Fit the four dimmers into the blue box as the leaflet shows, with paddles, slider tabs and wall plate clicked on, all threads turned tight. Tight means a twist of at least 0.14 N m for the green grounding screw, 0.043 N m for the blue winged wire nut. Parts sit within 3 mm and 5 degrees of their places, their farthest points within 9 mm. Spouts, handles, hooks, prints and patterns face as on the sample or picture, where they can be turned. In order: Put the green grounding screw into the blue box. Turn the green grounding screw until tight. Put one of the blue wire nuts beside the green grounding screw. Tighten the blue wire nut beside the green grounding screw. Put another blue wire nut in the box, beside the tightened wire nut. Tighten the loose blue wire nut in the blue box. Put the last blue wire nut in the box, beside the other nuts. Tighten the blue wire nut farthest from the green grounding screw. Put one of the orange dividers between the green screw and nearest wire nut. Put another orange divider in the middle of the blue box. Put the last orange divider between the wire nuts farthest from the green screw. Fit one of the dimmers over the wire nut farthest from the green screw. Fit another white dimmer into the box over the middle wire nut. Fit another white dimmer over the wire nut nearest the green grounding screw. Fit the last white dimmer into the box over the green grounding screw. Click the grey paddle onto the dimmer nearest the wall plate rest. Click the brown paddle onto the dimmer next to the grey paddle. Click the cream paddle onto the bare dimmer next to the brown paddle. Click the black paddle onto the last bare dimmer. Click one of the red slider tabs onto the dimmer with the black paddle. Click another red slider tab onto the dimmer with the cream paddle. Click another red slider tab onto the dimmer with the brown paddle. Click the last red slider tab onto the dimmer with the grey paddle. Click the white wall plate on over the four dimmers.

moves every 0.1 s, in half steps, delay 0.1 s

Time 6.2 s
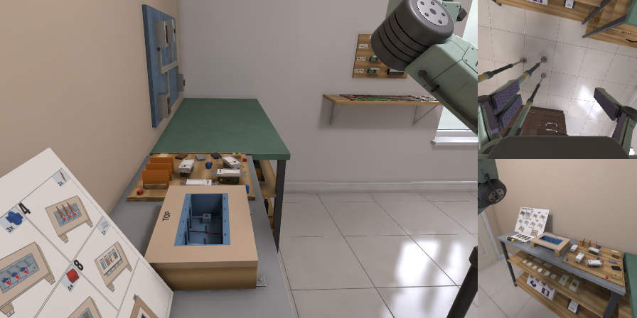C521 R619513453500600500475500597120e574495388

hold
B501498500
B504494500
B508488500
B513482500
B517476500
B521470500
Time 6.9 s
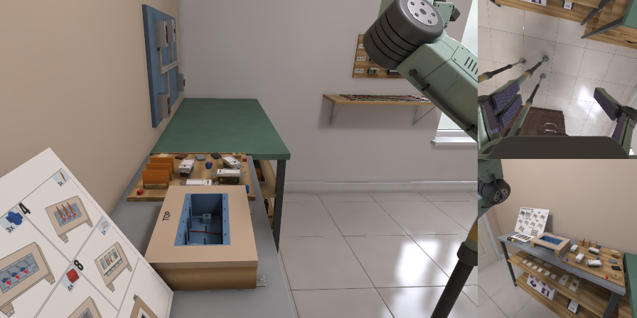C521 R614513457500600500475500597120e567495393

B524466500
B526462500
B529459500
B530457500
B531456500
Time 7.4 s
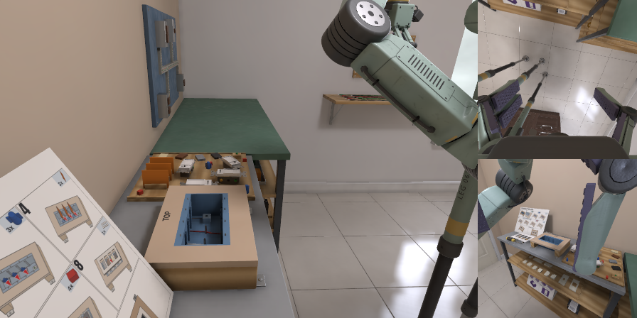C521 R597513472500600500475500597120e549495408

B531455500
B531456500
B530457500
B528460500
B525463500
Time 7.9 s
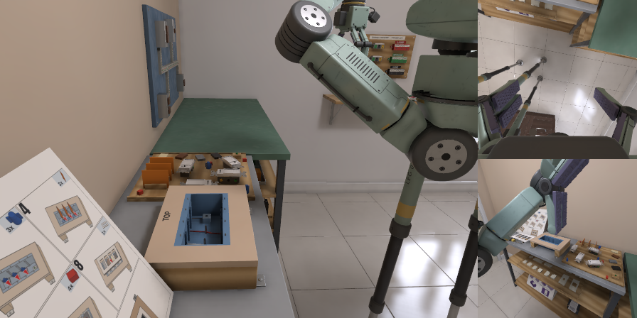C521 R576513490500600500475500597120e529495426

B523467500
B519472501
B517477501
B512482500
B508489499
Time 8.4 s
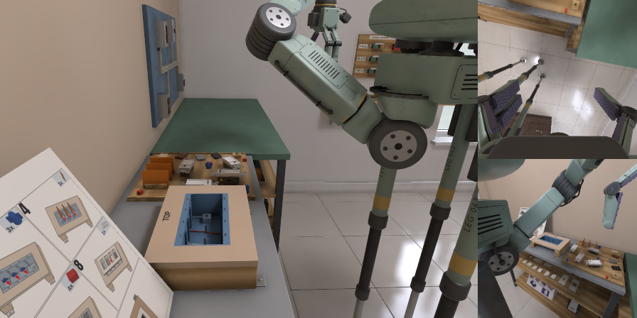C521 R563513501500600500475500597120e518495436

hold
hold
hold
hold
hold
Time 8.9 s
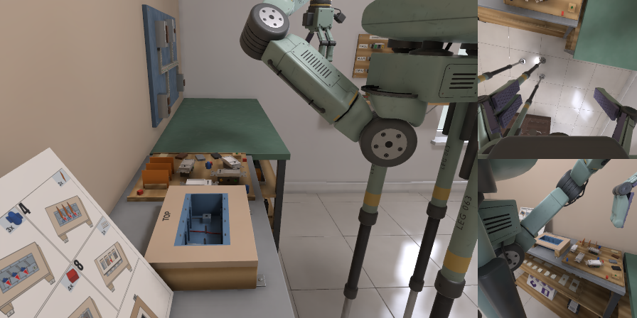C521 R561513503500600500475500597120e515495438

hold
hold
R493490499e503492492
R490488499e503490489
R493490499501500499500
hold
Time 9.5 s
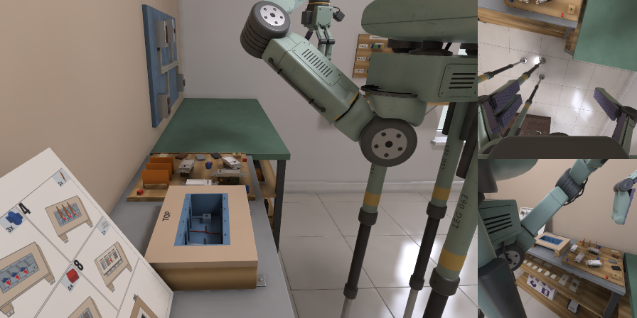C521 R560511503500600500475500597120e516493437

hold
hold
R484510496499502501500
R465520493
R435534485499504501500e469528466
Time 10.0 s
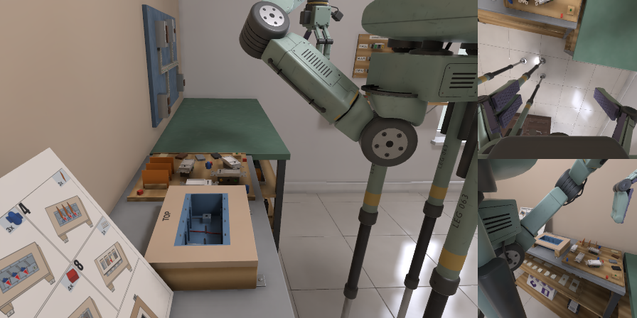C521 R557513502500600500476500597120e514495435

R414546481500506500500e461540452
R397556478500508500500e457550445
R393558479500508500500e458554446
R388560478499508501500e466544438
R388562475499508501500e478530429
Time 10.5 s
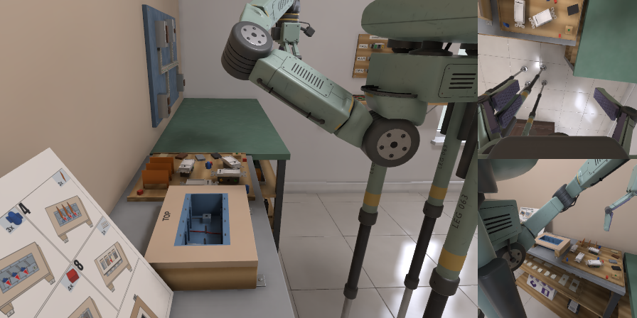C521 R532526497500600500483500599120e504507422

R388562475500508503500e486522429
R390560477501506501500e491518433
R387560477500506500500e489526446
R390560477500508500500e488532459
R394558478500508500500e496518462
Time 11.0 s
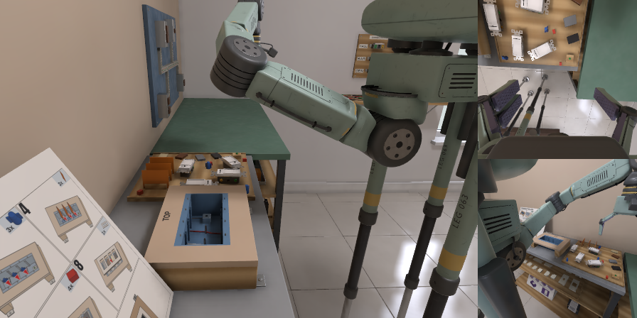C521 R503542491501600500490500599120e501514407

R405550481500506503500e499510467
R432534485500504503500
R458524491
R479512496
hold
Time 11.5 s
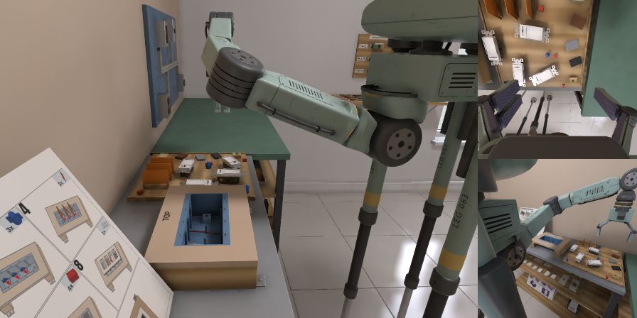C521 R487551487500600500493500600120e500517402

hold
hold
hold
R503498506500492500500
R508502511500478500460
R520524523500448500460
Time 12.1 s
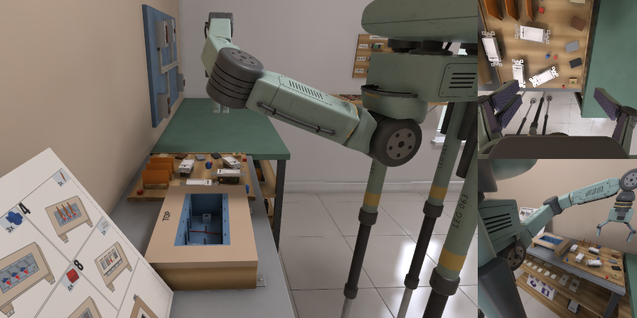C521 R488550488500600500489500599120e500516403

R528550531500418500460
R531564534500398500460
R529564533501394501460
R529566533501392501460
R529566533503390500460e493518521
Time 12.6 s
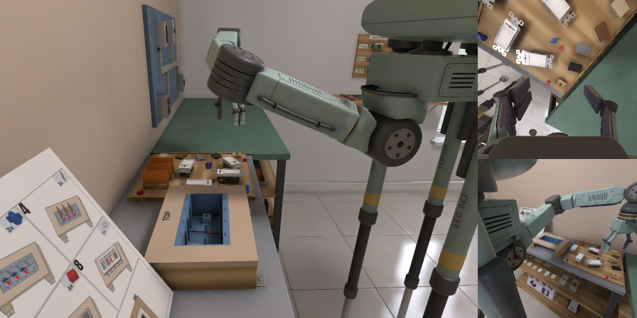C521 R495564496499600500423500564083e500514407

R528570531501392499460e489530523
R525568528501406499460e491524523
R518554519500440500460
R510538510501474501466
R501524501
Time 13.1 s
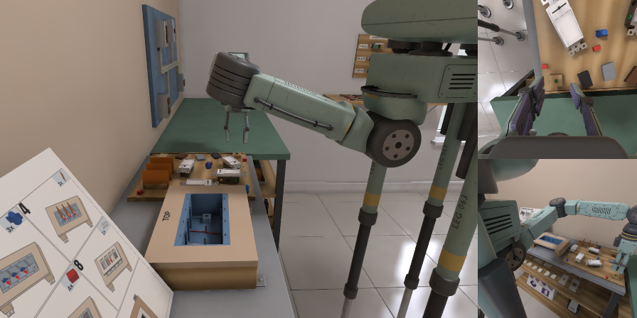C521 R501580502500600499400500494038e499519412

R500514500
R500504500500500500500
R500500500
hold
hold
hold
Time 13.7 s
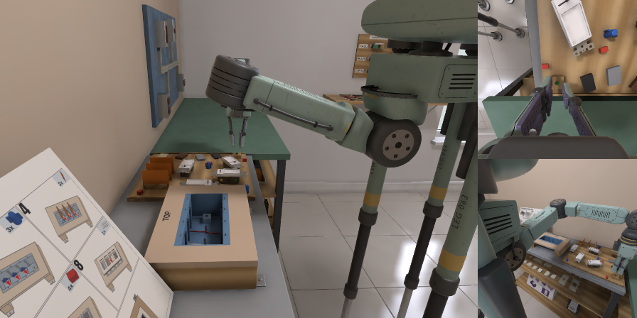C521 R501582502499600500400499493017e498520412

R500512500
R501524499
R501534499
R501534499
R500528500
R500518500
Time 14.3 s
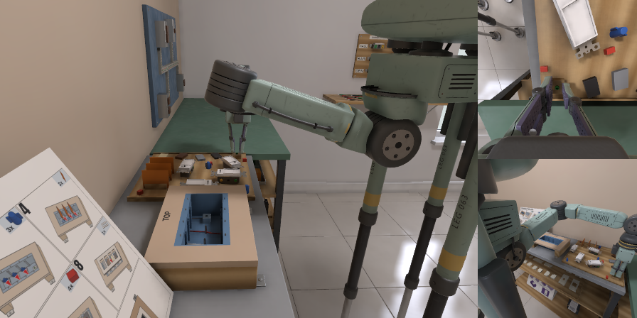C521 R501589502499600500400499493017e497523412

hold
hold
R500502500500500500491
hold
hold
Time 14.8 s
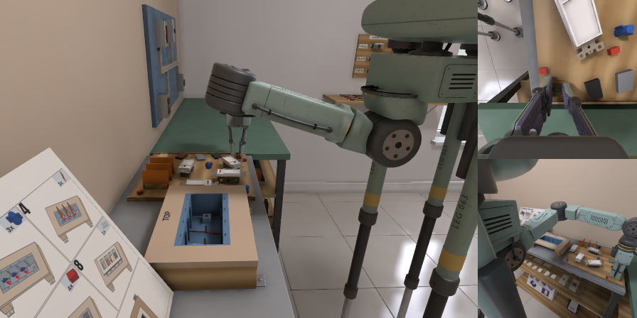C521 R501590502500600500400500494014e497523412

hold
hold
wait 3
R500484497500498500500
R499466490500494500500
R495452460500484500500
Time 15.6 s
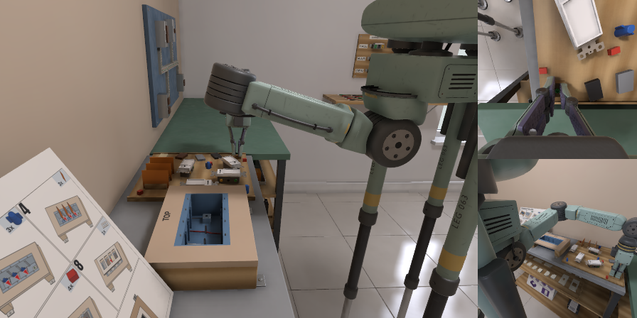C521 R501588502499600500400499493008e498522411

R489450429500476500500
R485454399500466500500
R482458382499460499500e519504386
R482464374500458497500e526516376
R480470368500456497500e540508376
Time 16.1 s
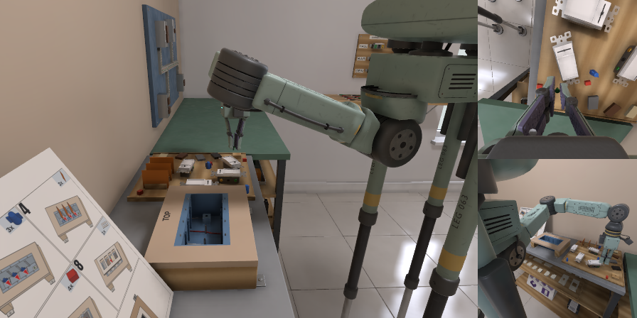C521 R498576480500600500406500467008e503519386

R481474367499452499500e556490380
R481476367497452500500e566490384
R481480370497454500500
R481482367499452499500
R480484366499452499500
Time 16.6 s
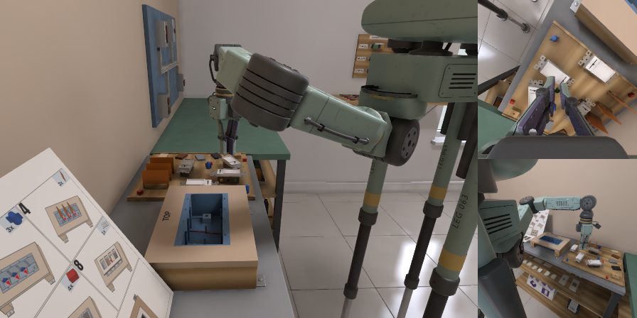C521 R493571450500600500424500435008e516517362

R481488367499454499500
R481494367499456499500
R481498370500458500500
R482508382499466501500
R485518399497474500500
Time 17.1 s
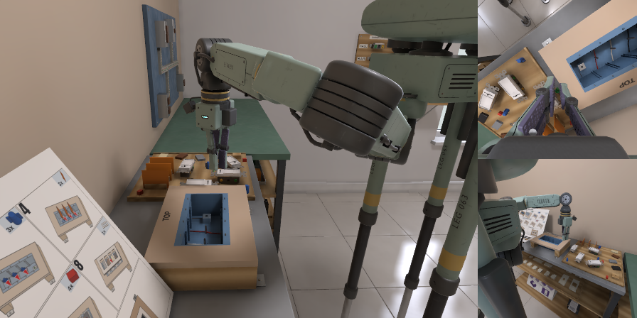C521 R488568412500600501459501409008e542519338

R489530435497486500500e537508478
R496532470e518504490
R499526493e506500497
R500514500500500500500e500502500
hold
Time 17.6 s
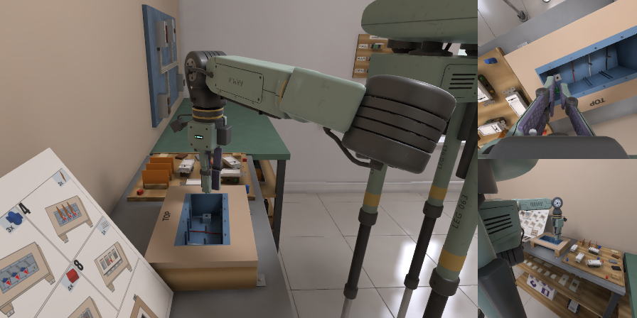C521 R486574401500600500467500406008e548521335

hold
hold
hold
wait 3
R500518500
R499536499
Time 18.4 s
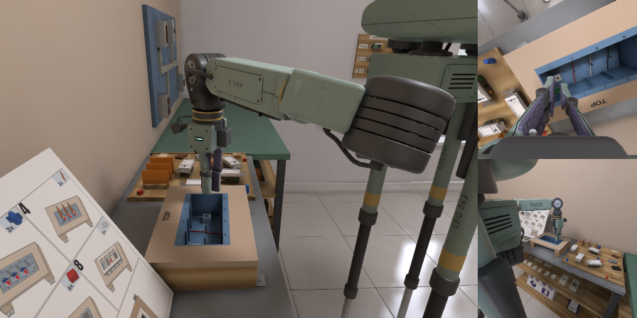C521 R486575401500600500467500406008e548521335

R499558499
R500562500
R500554500
R501536499
R500518500
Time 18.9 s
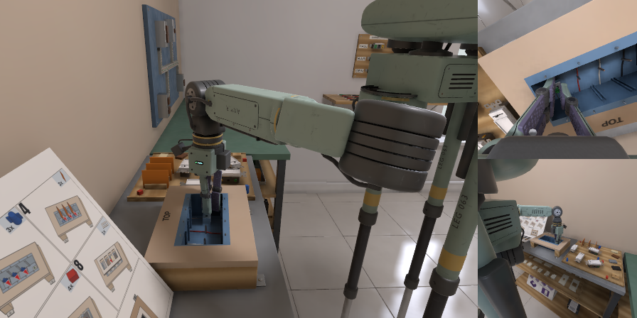C521 R486588401500600500467500406008e547526333

hold
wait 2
R500502500
R500506500
hold
R500504500500508500500
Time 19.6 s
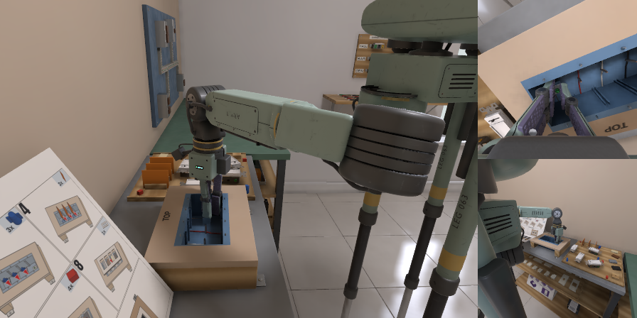C521 R486590401500600500467500406008e546527333

R500504497500548500500
R497504494500596500500
R494504494499624499500
R493504496499630499500
R493504496500626500500
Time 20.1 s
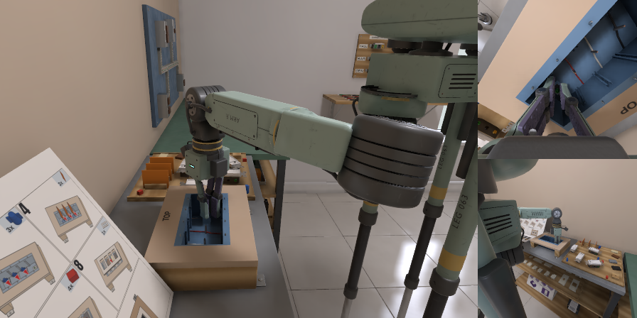C521 R486590400500600500416500446008e545532332

R493504499500626500500
R492504500500630500500
R493504501500628500500
R493504504500630500500
R493504504500630500500e489528503
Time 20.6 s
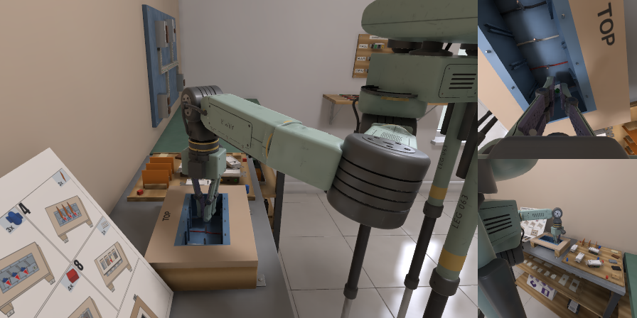C521 R484590400500600500414500551008e543539333

R494504506500628500500e486526506
R496504507500630500500e487528504
R499502507499628501500e493518501
R499502507501622501500
R500502506500578500500
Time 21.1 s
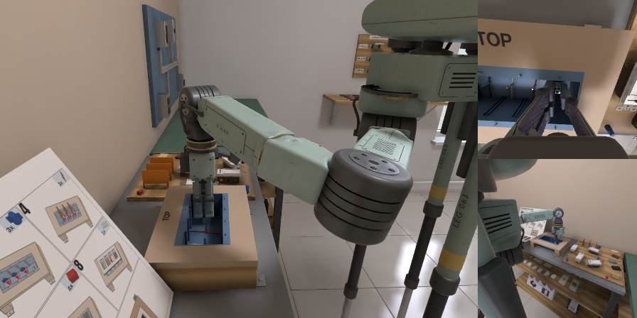C521 R483590402500600500509500600008e541544333

hold
R499502501500506500500
hold
hold
R500502497501450501505e510462499
R500502494501400501500
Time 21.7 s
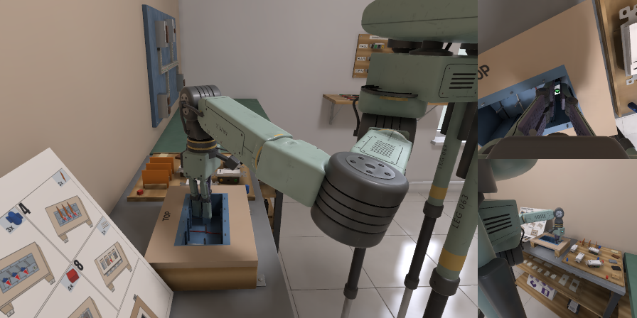C521 R483590402500600500530500595008e541542333

R501502493500376500500
R501500493500374500500
R501498493500370500500
R506498494500372500500
R507498496500372500500
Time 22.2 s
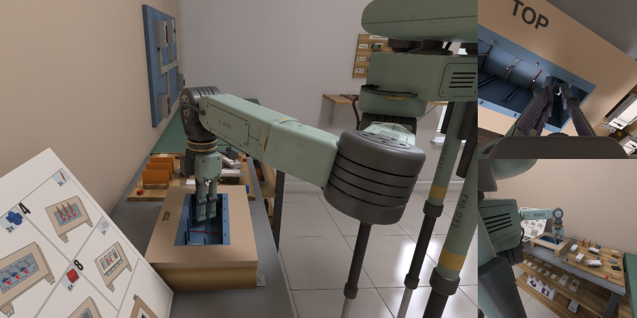C521 R484590400500600500439500579013e543535333

R506500497500372500500
R506500500500372500500
R507500501500372500500e508480500
R507498501500372500500
R506500503500372500500
